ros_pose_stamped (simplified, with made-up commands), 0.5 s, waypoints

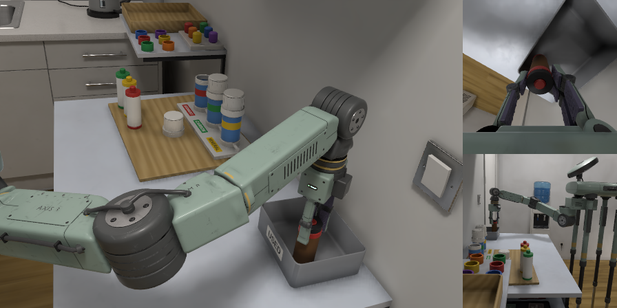R 805 -126 122, 0 0 -100, 81 59 0, 42. Base. Camera 425 -629 652, 32 79 -53, 94 -33 8
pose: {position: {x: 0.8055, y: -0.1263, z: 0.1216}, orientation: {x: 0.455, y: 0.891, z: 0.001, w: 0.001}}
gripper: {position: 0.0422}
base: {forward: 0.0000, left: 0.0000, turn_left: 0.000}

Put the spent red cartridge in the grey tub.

pose: {position: {x: 0.8056, y: -0.1265, z: 0.1196}, orientation: {x: 0.453, y: 0.891, z: -0.001, w: 0.002}}
gripper: {position: 0.0614}
base: {forward: 0.0000, left: 0.0002, turn_left: 0.000}
